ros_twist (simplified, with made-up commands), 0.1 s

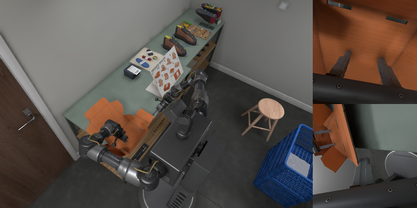R 397 -275 15, 12 82 -56, 2 -57 -82, 0. L 469 36 17, 1 -24 -97, 100 3 0, 58. Base. Camera -88 520 1443, 31 -52 -80, -81 -58 6

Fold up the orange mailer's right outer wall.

right_twist: {linear: {x: -0.012, y: 0.139, z: 0.146}, angular: {x: 0.00, y: 0.00, z: 0.00}}
right_gripper: {position: 0.001}
left_twist: {linear: {x: 0.000, y: 0.000, z: 0.000}, angular: {x: 0.00, y: 0.00, z: 0.00}}
left_gripper: {position: 0.058}
cmd_vel: {linear: {x: 0.000, y: 0.000}, angular: {z: 0.00}}
